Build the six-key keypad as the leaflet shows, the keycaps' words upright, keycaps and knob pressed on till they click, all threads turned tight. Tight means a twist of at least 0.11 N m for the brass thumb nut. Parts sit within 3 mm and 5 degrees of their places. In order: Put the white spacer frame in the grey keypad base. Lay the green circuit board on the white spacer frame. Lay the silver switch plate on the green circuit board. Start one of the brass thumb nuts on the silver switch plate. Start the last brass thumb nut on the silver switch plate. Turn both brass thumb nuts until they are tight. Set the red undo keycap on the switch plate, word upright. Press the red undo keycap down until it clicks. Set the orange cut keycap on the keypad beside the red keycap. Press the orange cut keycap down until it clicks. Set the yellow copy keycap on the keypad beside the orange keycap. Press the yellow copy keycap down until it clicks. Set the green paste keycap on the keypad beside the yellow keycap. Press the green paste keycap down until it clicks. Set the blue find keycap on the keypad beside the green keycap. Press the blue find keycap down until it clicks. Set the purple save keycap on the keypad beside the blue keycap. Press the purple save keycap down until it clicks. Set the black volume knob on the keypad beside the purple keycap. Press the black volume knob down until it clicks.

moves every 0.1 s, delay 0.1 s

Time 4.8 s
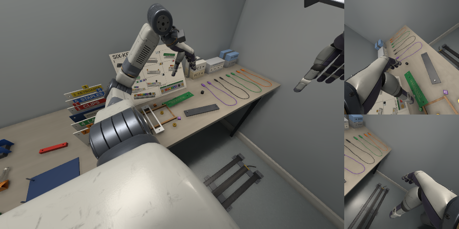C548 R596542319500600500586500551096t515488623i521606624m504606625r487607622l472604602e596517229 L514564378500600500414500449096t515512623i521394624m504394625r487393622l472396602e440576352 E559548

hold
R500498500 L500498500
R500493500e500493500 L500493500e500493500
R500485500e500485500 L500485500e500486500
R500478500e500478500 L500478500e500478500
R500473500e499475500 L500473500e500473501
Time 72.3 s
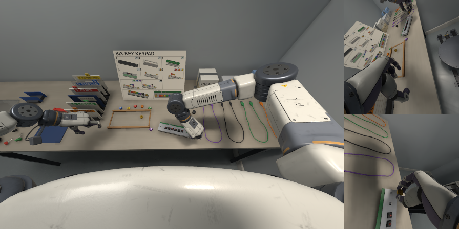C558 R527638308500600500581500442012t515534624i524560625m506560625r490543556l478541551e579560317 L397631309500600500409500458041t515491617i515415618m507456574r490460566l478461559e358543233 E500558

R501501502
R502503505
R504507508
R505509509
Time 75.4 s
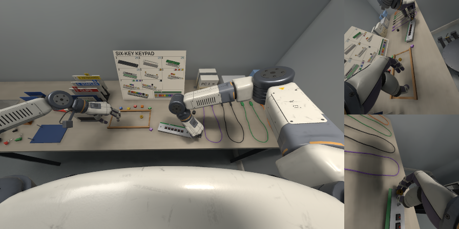C558 R529644311500600500581500442012t515534624i524560625m506560625r490543556l478541551e579563317 L424631327500600500406500466039t515478624i524424626m506424625r490460566l478461559e362558258 E500558

L554513536500505500500t500499500i500502500m500502500e524523556
L549519533501505500500t500499500i500504500m500504500e527523550
L542523528501504500500t500499499m500502499e527521542
L531520520500503500500t500494499i500505499m500505499r500500498l501500498
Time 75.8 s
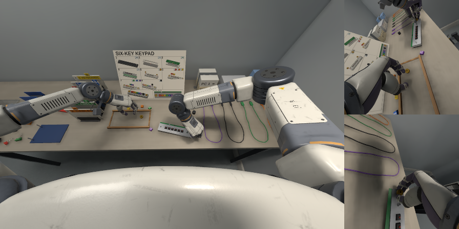C558 R529644311500600500581500442012t515534624i524560625m506560625r490543556l478541551e579563317 L444637341500600500404500472028t515474624i524432626m506431625r490460566l478461559e372567278 E500558

L519513513t500499500i500501500m500501500r499500500l501500500
L509506506t500496499i500502499m500502499r500500499l500500499
L503503501501500500500t500501500i500501500m500500501r500500501l500500501
Lt500502501i500499500
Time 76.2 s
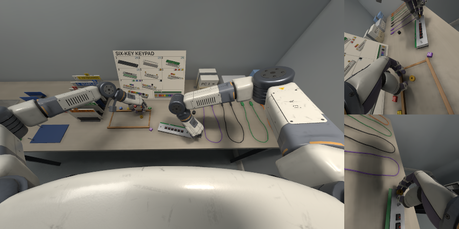C558 R529644311500600500581500442012t515534624i524560625m506560625r490543556l478541551e579563317 L451642345500600499403499474021t515470623i524435625m506434624r490460565l479461558e376570284 E500558

L499500500
hold
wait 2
L500502498
L501504495
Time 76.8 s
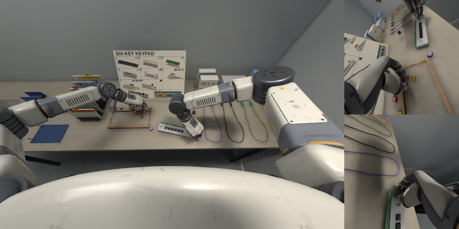C558 R529644311500600500581500442012t515534624i524560625m506560625r490543556l478541551e579563317 L451642345500600500403500474025t515473625i524434625m506434626r490460566l479461559e376570283 E500558

L501509492
L501513490
L500516492
L500516495
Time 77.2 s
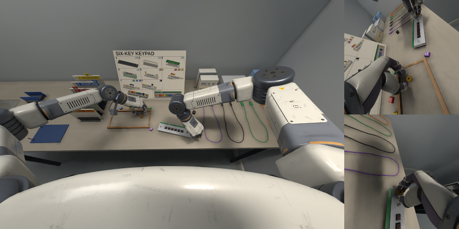C558 R529644311500600500581500442012t515534624i524560625m506560625r490543556l478541551e579563317 L451646342500600500403500474025t515473625i524434625m506434626r490460566l479461559e376571282 E500558

L500513499
L501508500
hold
L500501500
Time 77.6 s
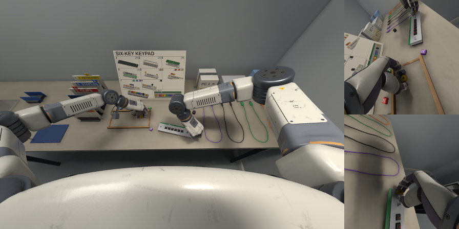C558 R529644311500600500581500442012t515534624i524560625m506560625r490543556l478541551e579563317 L452650342500600500403500474025t515473625i524434625m506434626r490460566l479461559e376573282 E500558

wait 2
Lt500494500i500504500m500506500
hold
Lt500494500i500504500m500506500
Lt500495499i500505500m500506499
